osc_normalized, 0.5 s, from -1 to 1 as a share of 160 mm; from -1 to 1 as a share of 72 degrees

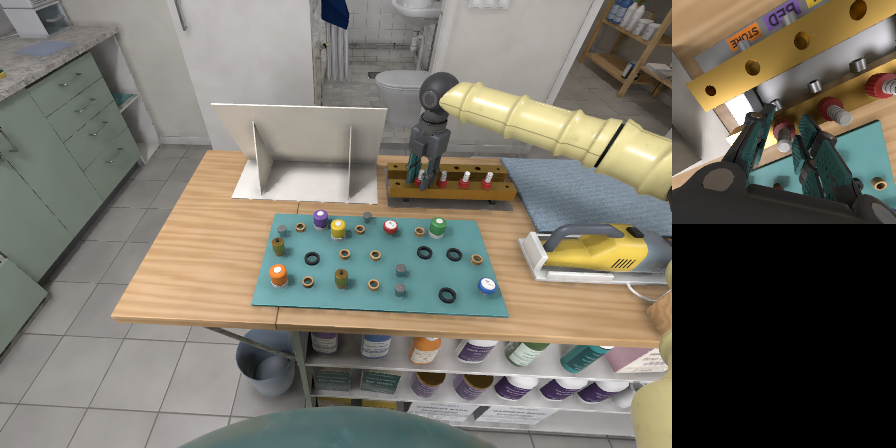R 825 -261 78, 0 0 -100, -74 -67 1, 33. Base. Camera 131 -4 622, 70 -3 -72, -4 -100 0

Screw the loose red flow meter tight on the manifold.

[-0.003, -0.005, -0.002, 0.001, -0.001, -0.260, 0.99, 0.000, 0.000, 0.000]
